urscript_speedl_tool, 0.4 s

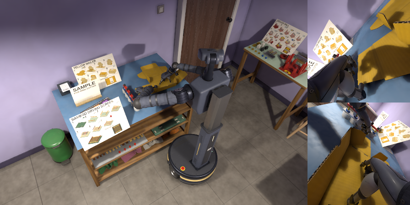R 115 1564 1703, -2 100 0, -96 -1 -28, 74, tips 15 -15 121, 14 104 124, 6 44 74, -10 40 66, -21 39 60. L -139 1564 1532, -26 96 5, 61 21 -76, 33, tips 15 -13 109, 16 -80 109, 6 -43 74, -10 -40 66, -22 -39 59. Base. Camera 2397, 0 74 67, 100 0 0

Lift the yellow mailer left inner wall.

speedl(in_tool([0.000, 0.000, 0.000, 0.00, 0.00, 0.00]), a=5) # right
rq_move(98) # right
set_thumb([0.000, 0.000, 0.000]) # right
set_index([0.000, 0.000, 0.000]) # right
set_middle([0.000, 0.000, 0.000]) # right
set_ring([0.000, 0.000, 0.000]) # right
set_little([0.000, 0.000, 0.000]) # right
speedl(in_tool([0.002, 0.001, -0.001, 0.00, 0.00, 0.00]), a=5) # left
rq_move(175) # left
set_thumb([0.002, -0.002, -0.003]) # left
set_index([0.000, 0.000, 0.000]) # left
set_middle([0.000, 0.000, 0.000]) # left
set_ring([0.000, 0.000, 0.000]) # left
set_little([0.000, 0.000, 0.000]) # left
set_base([0.000, 0.000, 0.000])
